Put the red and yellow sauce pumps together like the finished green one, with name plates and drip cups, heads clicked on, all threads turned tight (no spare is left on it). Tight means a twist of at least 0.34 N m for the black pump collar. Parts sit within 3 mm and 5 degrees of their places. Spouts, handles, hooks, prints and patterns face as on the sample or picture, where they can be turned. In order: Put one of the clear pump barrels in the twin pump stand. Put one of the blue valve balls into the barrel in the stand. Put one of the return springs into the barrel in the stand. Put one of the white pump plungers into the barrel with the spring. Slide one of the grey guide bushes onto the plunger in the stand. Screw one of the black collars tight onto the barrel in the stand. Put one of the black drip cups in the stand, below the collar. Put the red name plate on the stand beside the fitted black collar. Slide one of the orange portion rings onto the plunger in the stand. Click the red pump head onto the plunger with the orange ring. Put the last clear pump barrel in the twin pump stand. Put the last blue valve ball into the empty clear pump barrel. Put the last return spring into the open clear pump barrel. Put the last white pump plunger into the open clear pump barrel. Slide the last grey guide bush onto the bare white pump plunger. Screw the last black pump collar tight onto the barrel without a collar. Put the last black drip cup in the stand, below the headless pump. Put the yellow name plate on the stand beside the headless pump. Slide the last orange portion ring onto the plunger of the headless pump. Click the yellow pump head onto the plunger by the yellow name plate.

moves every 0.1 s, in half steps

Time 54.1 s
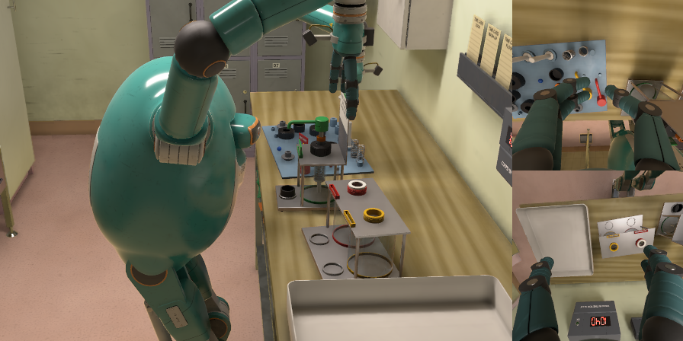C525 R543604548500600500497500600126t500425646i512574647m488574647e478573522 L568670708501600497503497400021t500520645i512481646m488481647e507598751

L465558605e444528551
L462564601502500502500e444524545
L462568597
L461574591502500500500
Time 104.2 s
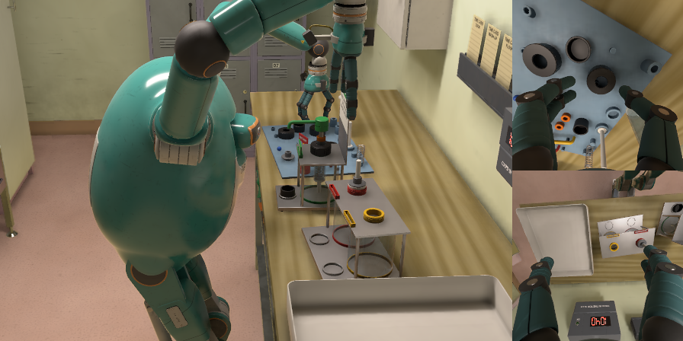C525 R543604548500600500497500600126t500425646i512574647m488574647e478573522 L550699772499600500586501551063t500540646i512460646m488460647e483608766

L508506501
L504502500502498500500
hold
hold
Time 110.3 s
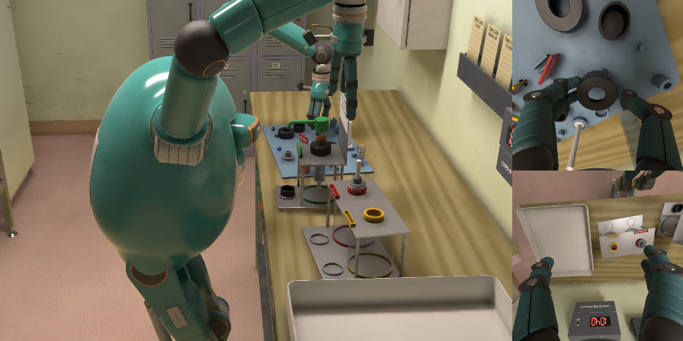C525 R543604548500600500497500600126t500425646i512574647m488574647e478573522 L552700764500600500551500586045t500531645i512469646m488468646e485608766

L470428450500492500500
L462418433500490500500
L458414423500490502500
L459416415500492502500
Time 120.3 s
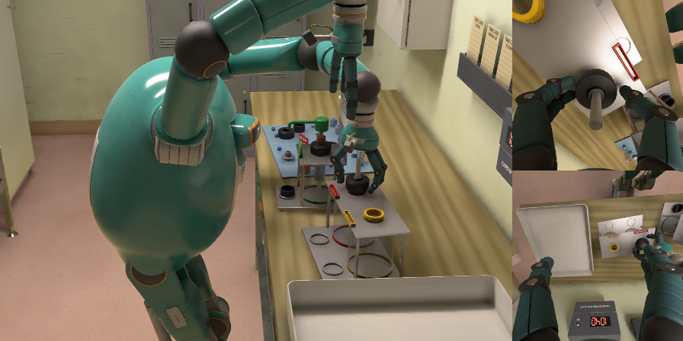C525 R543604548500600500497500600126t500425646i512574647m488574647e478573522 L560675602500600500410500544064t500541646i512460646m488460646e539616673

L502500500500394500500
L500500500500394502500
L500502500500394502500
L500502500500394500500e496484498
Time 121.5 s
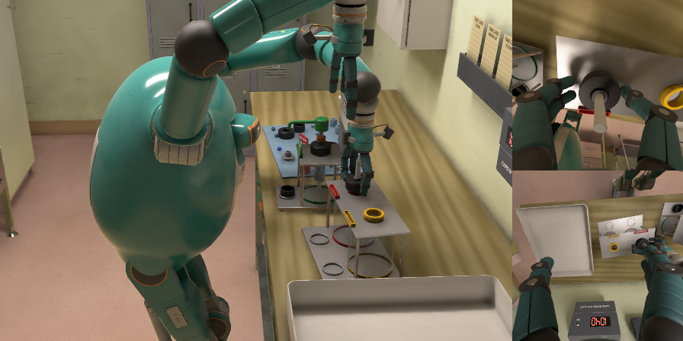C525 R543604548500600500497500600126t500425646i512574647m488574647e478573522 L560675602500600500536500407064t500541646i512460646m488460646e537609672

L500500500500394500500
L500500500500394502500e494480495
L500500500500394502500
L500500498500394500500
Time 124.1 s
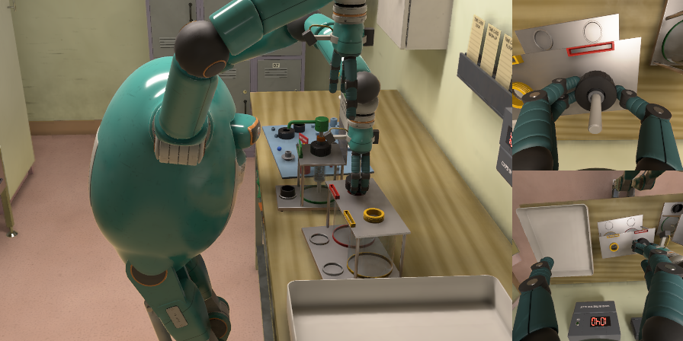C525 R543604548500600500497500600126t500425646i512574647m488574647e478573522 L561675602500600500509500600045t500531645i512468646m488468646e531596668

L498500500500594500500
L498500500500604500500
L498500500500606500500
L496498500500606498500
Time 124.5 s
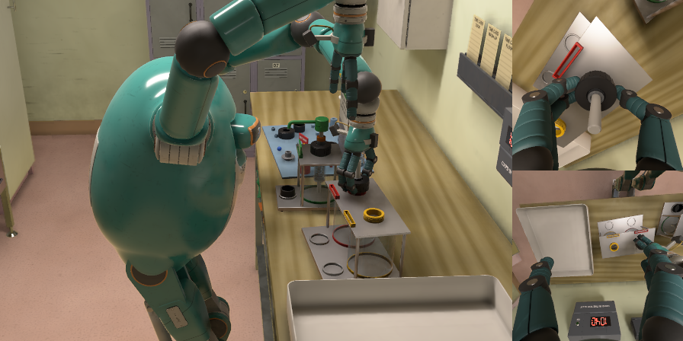C525 R543604548500600500497500600126t500425646i512574647m488574647e478573522 L561675602500600500574500568045t500531645i512468646m488468646e534600670

L496498500500608498500
L496500500502608500500
L496498502502606500500e504512502
L496498502500606498500
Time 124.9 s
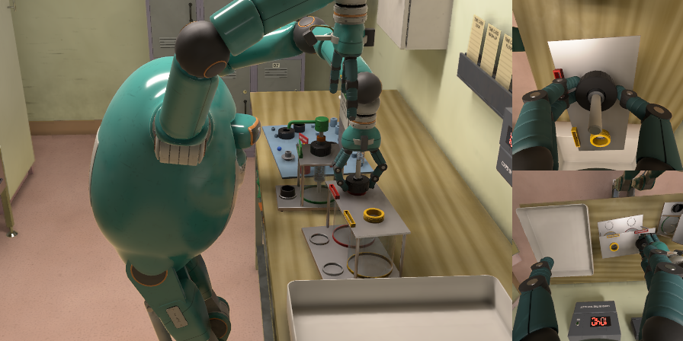C525 R543604548500600500497500600126t500425646i512574647m488574647e478573522 L561676601500600500600500495045t500531645i512468646m488469646e536604671

L496498502500608498500
L496498504500608498500
L496498504500606498500
L496498504500606498500
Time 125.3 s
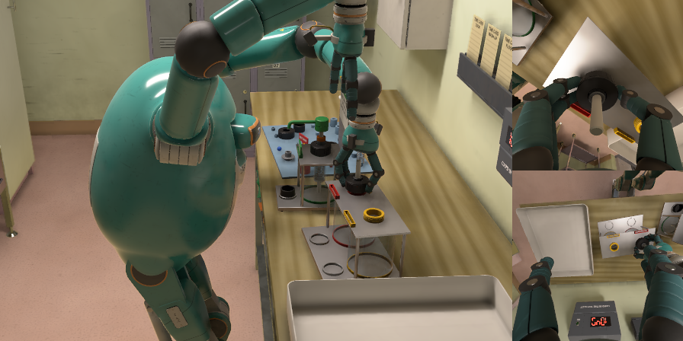C525 R543604547500600500497500600126t500425646i512574647m488574647e478573522 L561676601500600500566500425045t500532645i512469646m488470646e537608672

L498498504500608498500i500525493m500524493
L498498504500606498500
L498498504500606498500
L498498504500606498500
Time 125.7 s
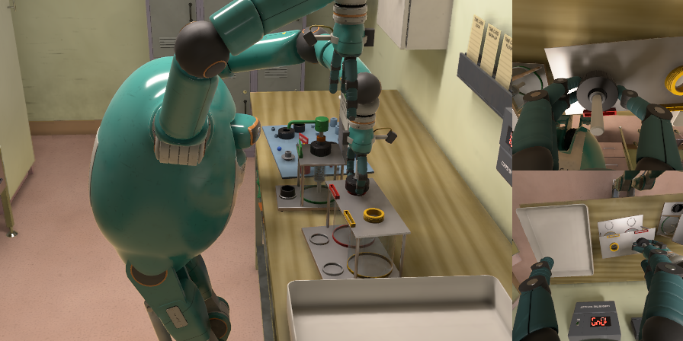C525 R543604548500600500497500600126t500425646i512574647m488574647e478573522 L560676601500600500492500400045t500532645i512469646m488470646e538611672

L498498504500606498500
L499498506500606498500
L500498506500608500500
L500498506500608500500
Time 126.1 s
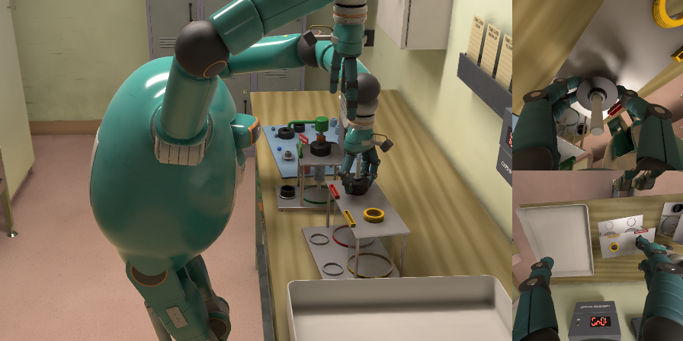C525 R543604547500600500497500600126t500425646i512574647m488574647e478573522 L560676601500600500423500436045t500532645i512469646m488470646e538614673

L500498506500606500500
L500498504500606500500
L500498504500606500500e500502504
L500498504500606500500
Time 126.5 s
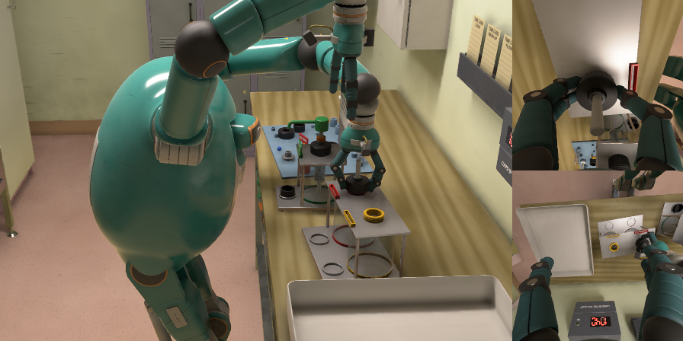C525 R543604548500600500497500600126t500425646i512574647m488574647e478573522 L560676601500600500401500510045t500532645i512469646m488470646e539616673

L500498504500606498500
L500498504500606498500
L502498504500602500500
L502498504500582500500
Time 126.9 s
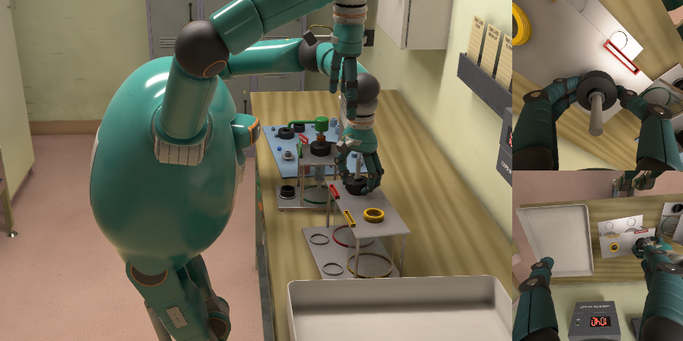C525 R543604548500600500497500600126t500425646i512574647m488574647e478573522 L560676602500600500437500577045t500532645i512469647m488469646e539618673

L500498502500556500500t500475492i500520495m500519495
L500498502500528500500t500491498i500507499m500507499
Lt500501500i500499500m500499500
Lt500502500i500498500m500498500
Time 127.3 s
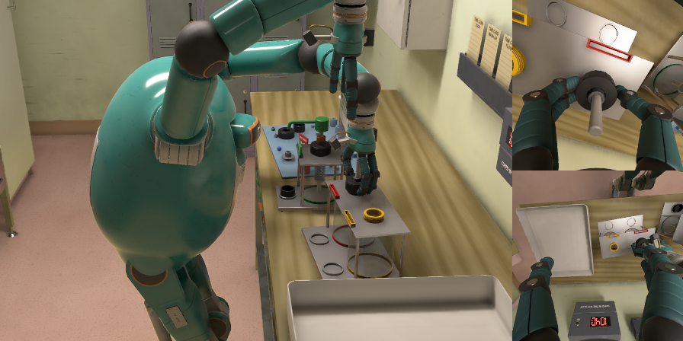C525 R543604548500600500497500600126t500425646i512574647m488574647e478573522 L560676602500600499459500591048t500532645i512467647m488468647e539618674

L500498502502500500500t500503500i500497500m500497500
Lt500504500i500497500m500497500
L500500500t500507501i500494500m500493500
Lm500495500
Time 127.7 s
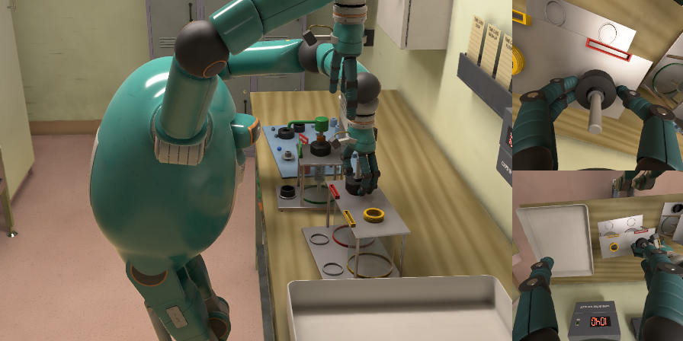C525 R543604548500600500497500600126t500425646i512574647m488574647e478573522 L560676602500600500459500591056t500537645i512463647m488464647e539618673

Li500497500
hold
L500500500500496500500
L500500500500482500500
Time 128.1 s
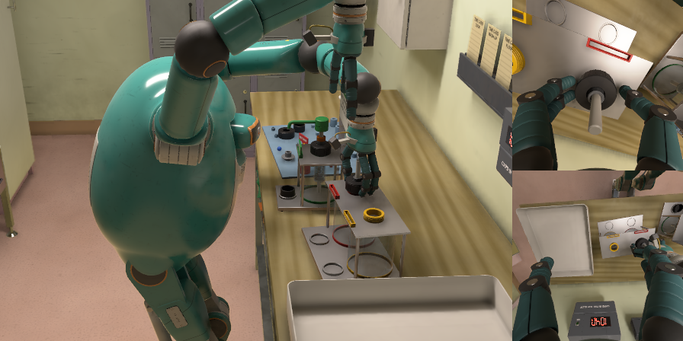C525 R543604548500600500497500600126t500425646i512574647m488574647e478573522 L560676602500600500456500590063t500541646i512460647m488461647e539618673

L500500500500460500500
L500500500500432500500
L500500500500408500500
L500500500500396502500
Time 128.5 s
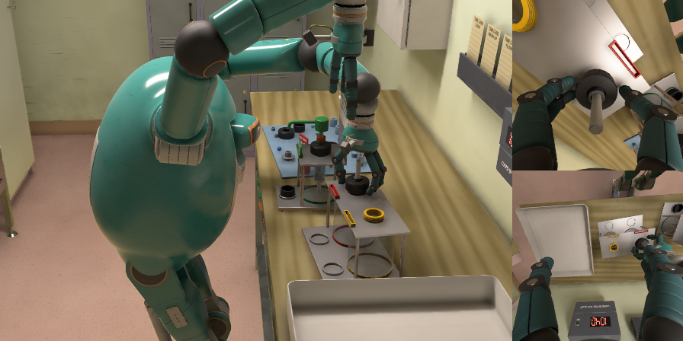C525 R543604548500600500497500600126t500425646i512574647m488574647e478573522 L560676602500600500415500553063t500541646i512460647m488461647e539617673

L500500500498394502500
L500500500500394500500
L500500500500394500500
L500500500500394502500
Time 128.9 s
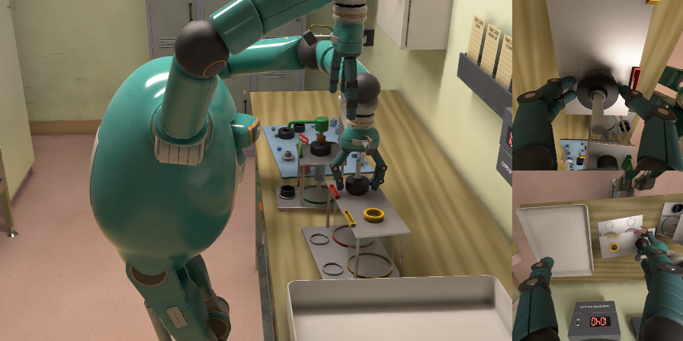C525 R543604548500600500497500600126t500425646i512574647m488574647e478573522 L560676602500600500403500477063t500541646i512460647m488461647e539616673

L500500500500394502500e496484498
L500500500500394500500
L500498500500394500500
L500500500500394502500
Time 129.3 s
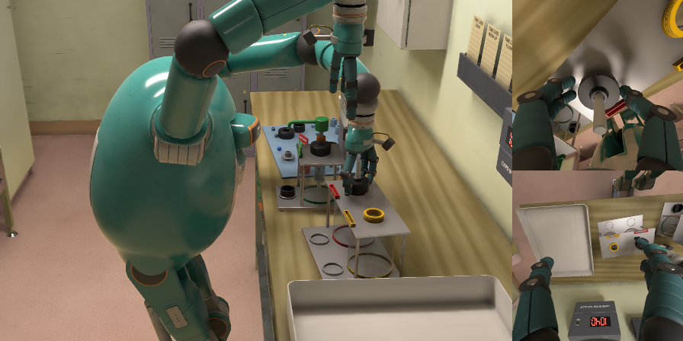C525 R543604548500600500497500600126t500425646i512574647m488574647e478573522 L560676602500600500448500414063t500541646i512460647m488461647e538613673

L500500500500392502500
L500500500500394500500
L500500500500394500500
L498500500500394502500
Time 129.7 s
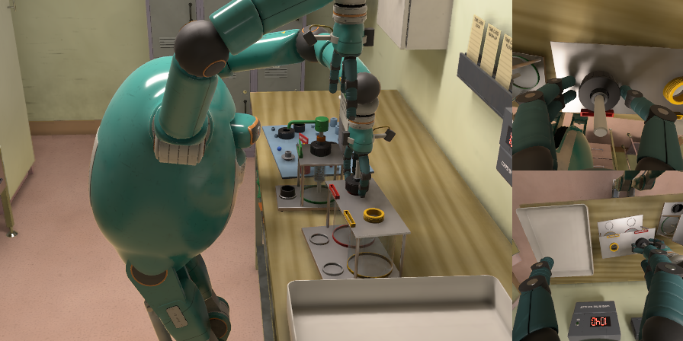C525 R543604548500600500497500600126t500425646i512574647m488574647e478573522 L560676602500600500525500403063t500541646i512460647m488461647e538610673

L500500500500394502500
L500500500500394500500
L500500498500394500500
L500500500500394502500e494478495
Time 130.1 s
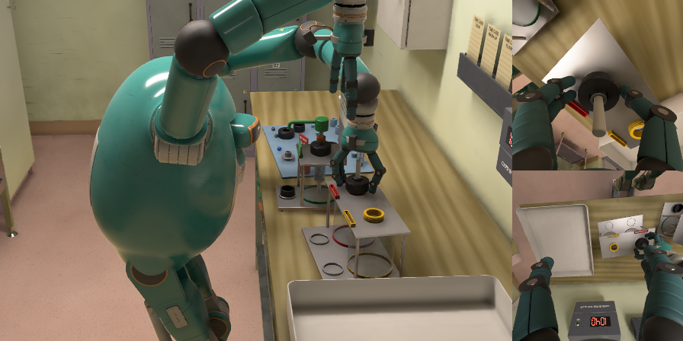C525 R543604548500600500497500600126t500425646i512574647m488574647e478573522 L560676602500600500587500450063t500541646i512460647m488461647e537608672

L500500500500394502500
L500498500500394502500
L500498500500394500500
L500500500500394500500
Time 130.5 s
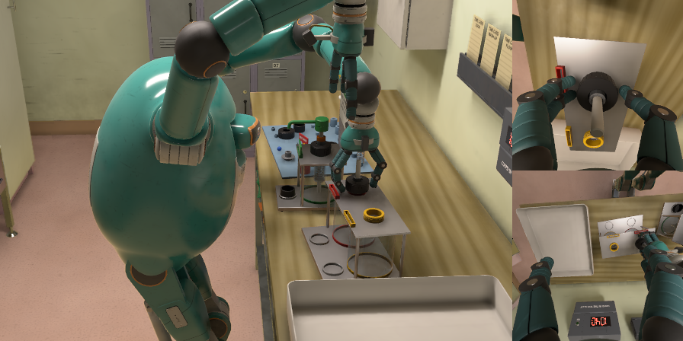C525 R543604548500600500497500600126t500425646i512574647m488574647e478573522 L560676602500600500596500527063t500541646i512460647m488461647e535603671

L500500500500394502500
L498502500500394502500
L500502500500394500500
L500500500500394500500
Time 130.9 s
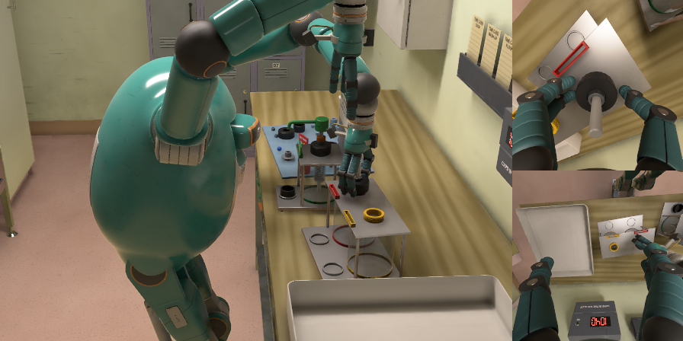C525 R543604548500600500497500600126t500425646i512574647m488574647e478573522 L560676602500600500557500582063t500541646i512460647m488461647e533599669

L500500500500398502500t500496500i500504500m500504500
L500500500500416502500t500495500i500505500m500505500
L500500500500438500500m500505500
L500498500500466500500t500495500i500505500m500505500
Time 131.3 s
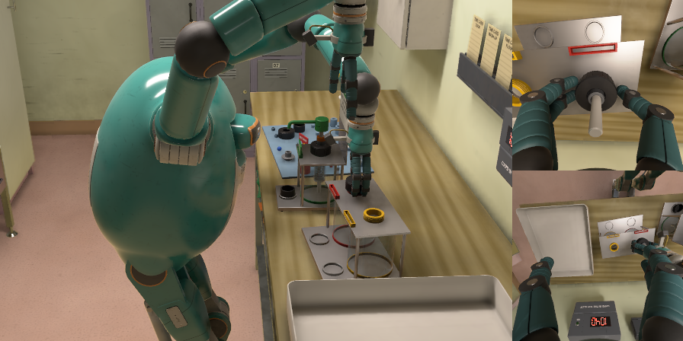C525 R543604548500600500497500600126t500425646i512574647m488574647e478573522 L560676602500600500494500600054t500536646i512465647m488465647e531596667

L500500500t500495500i500505500m500505500
Lt500495500i500506500m500505500
Lt500494500i500506500m500500499
Lt500493498i500505499m500505499
Lt500480494i500514496m500515496
Lt500470488i500524492m500525493
Lt500468487i500526492m500527493
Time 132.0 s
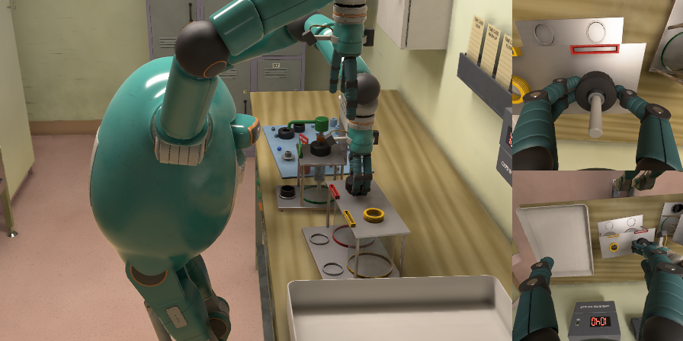C525 R543604548500600500497500600126t500425646i512574647m488574647e478573522 L560676602500600500493500600046t500531645i512468647m488467646e531596667

L500498500500504500500t500468487i500526492m500527493
L500498500500522500500
L500498500500546500500
L500498500500574500500
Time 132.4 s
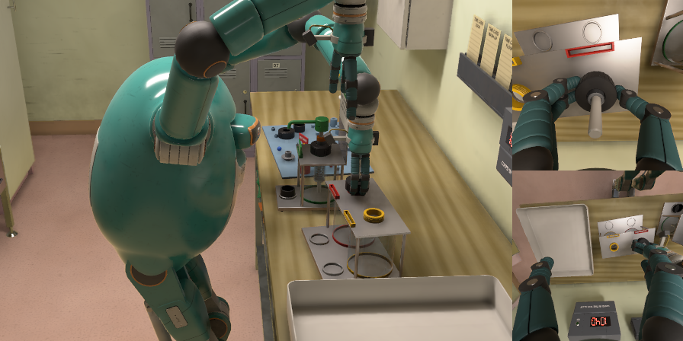C525 R543604548500600500497500600126t500425646i512574647m488574647e478573522 L560676602500600500510500600045t500531645i512469647m488468646e532597668

L500498500500596498500
L500498500500604498500
L498498500500606500500
L498498500500606500500
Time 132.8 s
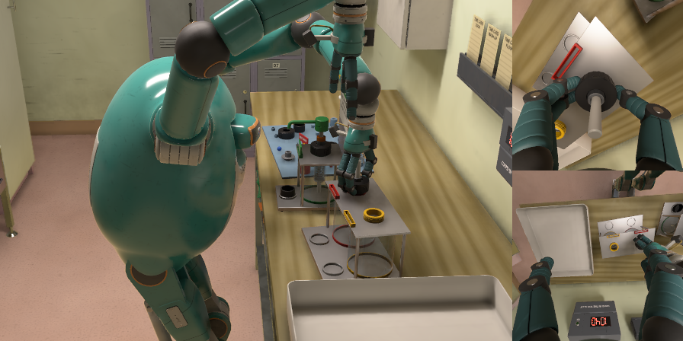C525 R543604548500600500497500600126t500425646i512574647m488574647e478573522 L561676602500600500574500567045t500531645i512469647m488468646e534601670

L498498500500606498500
L496498500500608498500
L496498500502608498500
L496498500502606500500
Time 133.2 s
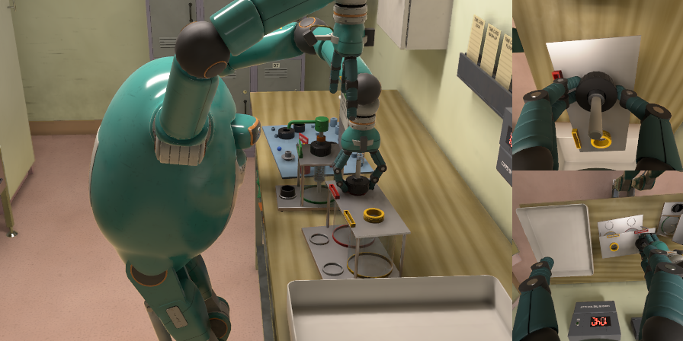C525 R543604548500600500497500600126t500425646i512574647m488574647e478573522 L561676602500600500600500493045t500531645i512469646m488468646e536605671

L496498502500606500500
L496498502500606498500
L496498502500606498500
L496498502500608498500e502506504
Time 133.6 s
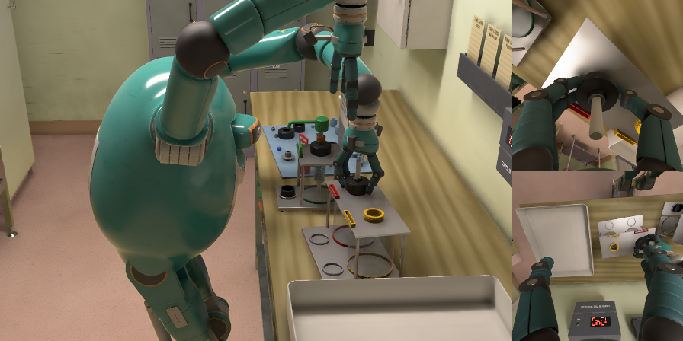C525 R543604548500600500497500600126t500425646i512574647m488574647e478573522 L561676601500600500565500424045t500532645i512470646m488469646e537609672

L496498504500608498500
L496498504500606498500
L496498504500606498500
L496498504500606498500
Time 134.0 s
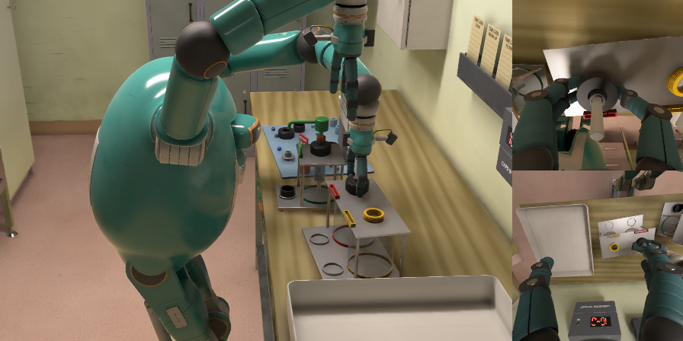C525 R543604547500600500497500600126t500425646i512574647m488574647e478573522 L561677601500600500491500400045t500532645i512470646m488469646e538612672

L498498504500606498500
L499498506500606500500
L499498506500606500500
L499498506500606500500
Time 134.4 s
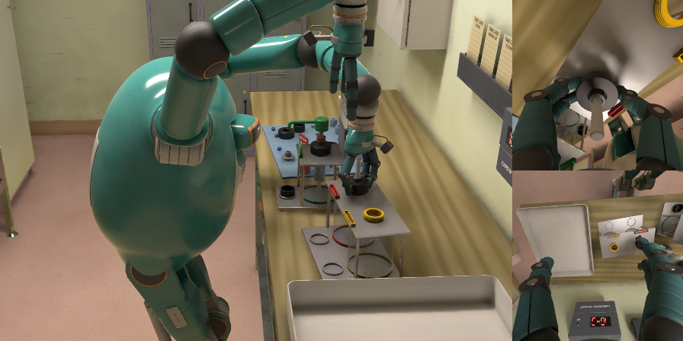C525 R543604547500600500497500600126t500425646i512574647m488574647e478573522 L560677601500600500423500436045t500532645i512470646m488469646e539614673

L499498506500608500500
L500498506500606500500
L500498506500606500500
L500498506500606500500
